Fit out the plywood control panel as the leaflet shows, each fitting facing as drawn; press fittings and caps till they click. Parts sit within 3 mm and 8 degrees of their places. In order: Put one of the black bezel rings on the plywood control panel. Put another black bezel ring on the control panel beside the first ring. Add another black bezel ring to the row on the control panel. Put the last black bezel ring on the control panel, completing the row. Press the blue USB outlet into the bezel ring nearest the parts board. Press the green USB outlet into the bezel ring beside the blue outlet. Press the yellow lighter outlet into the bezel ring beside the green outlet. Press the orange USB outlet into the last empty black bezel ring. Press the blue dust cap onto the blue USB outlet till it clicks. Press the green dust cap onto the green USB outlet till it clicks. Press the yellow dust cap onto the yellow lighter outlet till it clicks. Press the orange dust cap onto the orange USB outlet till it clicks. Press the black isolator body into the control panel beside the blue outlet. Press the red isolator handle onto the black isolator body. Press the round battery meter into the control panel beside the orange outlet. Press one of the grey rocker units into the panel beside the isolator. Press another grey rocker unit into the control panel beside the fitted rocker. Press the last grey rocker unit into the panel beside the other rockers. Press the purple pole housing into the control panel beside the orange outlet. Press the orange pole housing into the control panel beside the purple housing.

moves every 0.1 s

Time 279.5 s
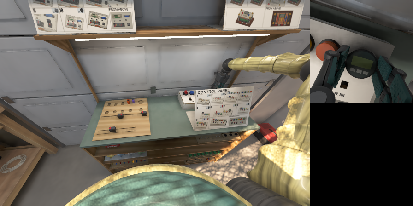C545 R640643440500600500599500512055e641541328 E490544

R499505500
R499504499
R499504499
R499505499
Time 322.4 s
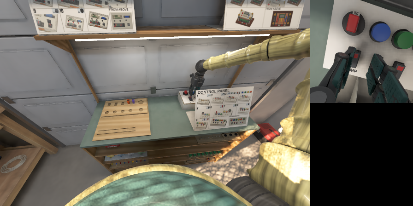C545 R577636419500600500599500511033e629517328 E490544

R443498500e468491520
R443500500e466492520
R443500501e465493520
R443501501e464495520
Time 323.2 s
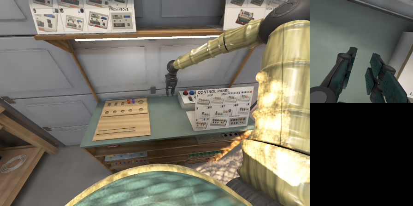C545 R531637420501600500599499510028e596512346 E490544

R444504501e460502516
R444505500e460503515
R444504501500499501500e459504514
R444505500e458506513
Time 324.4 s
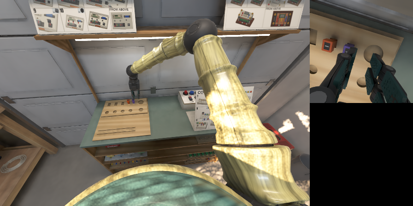C545 R456646422500600500599500511028e540524361 E490544

R469511500
R483509500
R494505500
hold
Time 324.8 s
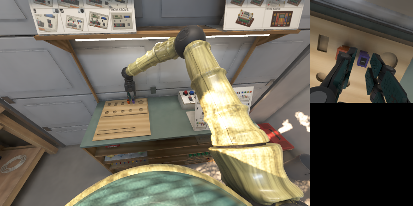C545 R449650422500600500599500511028e532529362 E490544

hold
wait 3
R501500500
hold
hold
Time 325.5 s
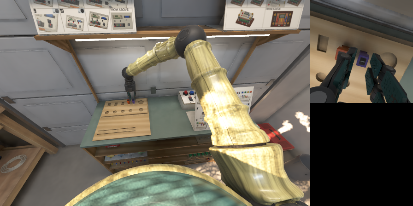C545 R450650423500600500599500511028e532529362 E490544

hold
R501508499500500500504
R502515499
R501516499
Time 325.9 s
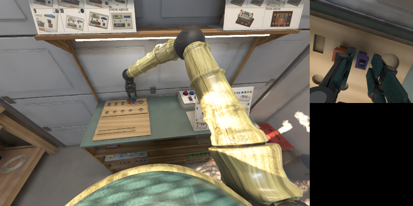C545 R450654422500600500599500511032e532530363 E490544

R500511500
hold
hold
R501500500500500500477
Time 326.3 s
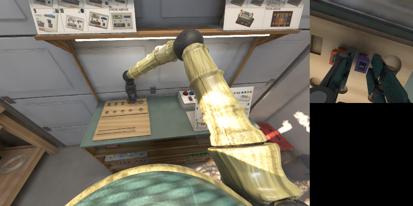C545 R450656422500600500599500511032e531532363 E490544

hold
hold
hold
R500498499
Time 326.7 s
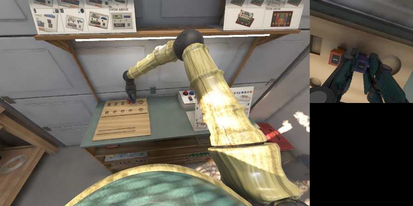C545 R450656422500600500599500511020e531532363 E490544

R500491499
R502483500e506492498
R511479500e515488497
R524479500e524483496
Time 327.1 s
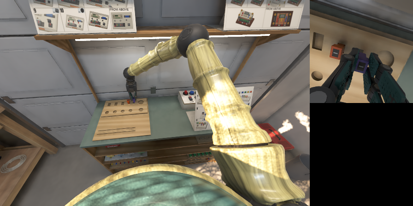C545 R454649422500600500599500511020e534528362 E490544

R539480500e534480495
R549483500e542481494
R554486500e544483493
R555487500e544484492
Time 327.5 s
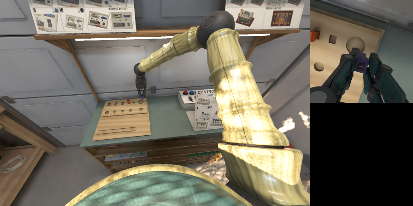C545 R475642422499600501599501511020e551519359 E490544

R555488500e544486491
R555489500e544488490
R555490500e543490489
R556491500e543492488
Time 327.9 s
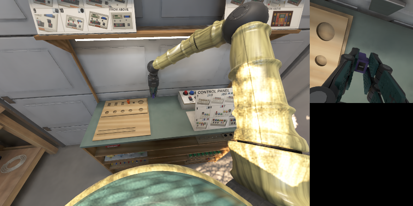C545 R499638422499600500599501511020e570514355 E490544

R555492500e543494487
R555492500e542495486
R555492500e541496485
R555493501e540498484
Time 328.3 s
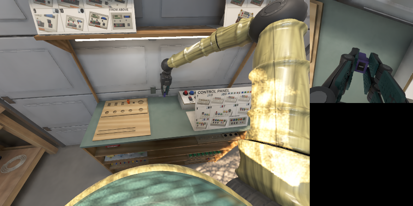C545 R523635421499600500599501511020e589512348 E490544

R555493500e540500483
R555494500e539501482
R555494500e537501481
R555495500500501499500e536502481
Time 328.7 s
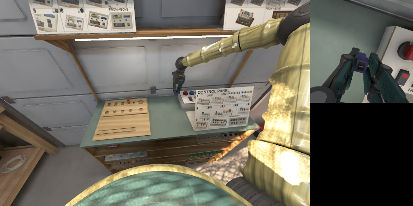C545 R544632421499600500599501511020e607512340 E490544

R555495500e536504480
R556495500e534505480
R555496500e533506479
R556496500e532508480
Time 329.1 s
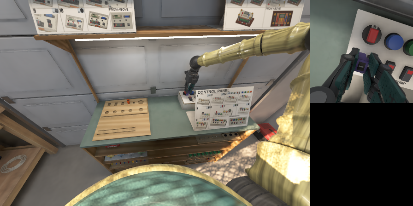C545 R571630421499600500599501511020e622514331 E490544

R555497501e531509480
R556498501e529510480
R555499501e527511480
R555500500e525512481
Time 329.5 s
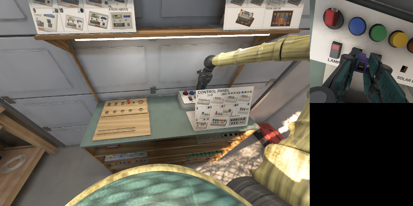C545 R596630421499600500599501511020e636519322 E490544

R555501500e524512482
R555503500e522513483
R551507500e519514486
R546510500e516514489
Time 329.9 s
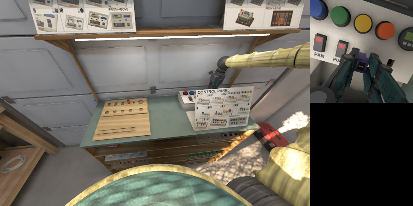C545 R616632421499600500599501511020e645525315 E490544

R532512500
R518512500
R506508500
hold
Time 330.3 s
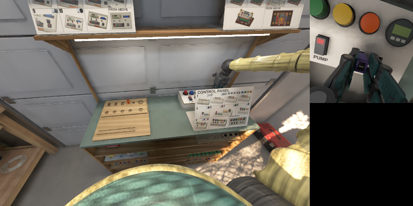C545 R626637420500600499599500511020e648529313 E490544

hold
hold
hold
hold
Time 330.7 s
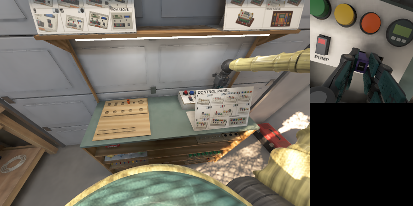C545 R626637421500600500599500511020e648529314 E490544

R500501500
R499502499
R499503499
R499504499
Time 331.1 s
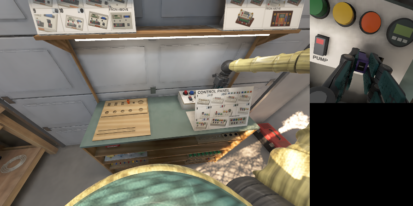C545 R626638420500600499599500511020e648529314 E490544

R499505499
R499505499
R499505500
R499506500
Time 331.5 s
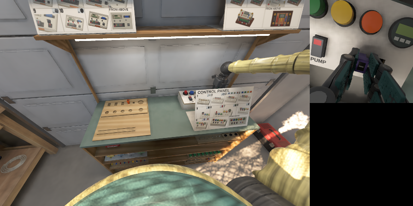C545 R626641420500600500599500511020e648530314 E490544

R499505500
R500505499
R500505499
R499505499
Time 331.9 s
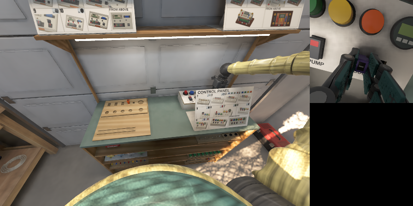C545 R626643420500600500599500510020e648531315 E490544

R499505500
R500505500
R499504500
R499505499501500500500e503505499
